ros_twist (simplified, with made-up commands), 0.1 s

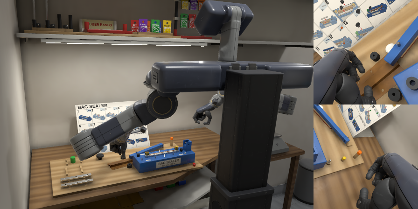R 543 -198 179, 0 0 -100, 71 71 0, 10, tips 17 30 107, 18 65 108, 7 44 74, -10 40 66, -22 39 60. L 488 281 56, 0 0 -100, -99 -13 0, 17, tips 17 -25 106, 17 -69 108, 6 -43 74, -10 -40 66, -21 -39 59. Base. Camera -736 491 657, 92 -30 -25, -30 -95 3

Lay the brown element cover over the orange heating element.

right_twist: {linear: {x: 0.000, y: 0.000, z: 0.000}, angular: {x: 0.00, y: 0.00, z: 0.00}}
right_gripper: {position: 0.010}
right_thumb: {thumb_x: 0.000, thumb_y: 0.000, thumb_z: 0.000}
right_index: {index_x: 0.000, index_y: 0.000, index_z: 0.000}
right_middle: {middle_x: 0.000, middle_y: 0.000, middle_z: 0.000}
right_ring: {ring_x: 0.000, ring_y: 0.000, ring_z: 0.000}
right_little: {little_x: 0.000, little_y: 0.000, little_z: 0.000}
left_twist: {linear: {x: 0.017, y: 0.035, z: -0.060}, angular: {x: -0.02, y: 0.01, z: 0.41}}
left_gripper: {position: 0.017}
left_thumb: {thumb_x: 0.000, thumb_y: 0.000, thumb_z: 0.000}
left_index: {index_x: 0.000, index_y: 0.000, index_z: 0.000}
left_middle: {middle_x: 0.000, middle_y: 0.000, middle_z: 0.000}
left_ring: {ring_x: 0.000, ring_y: 0.000, ring_z: 0.000}
left_little: {little_x: 0.000, little_y: 0.000, little_z: 0.000}
cmd_vel: {linear: {x: 0.000, y: 0.000}, angular: {z: 0.00}}
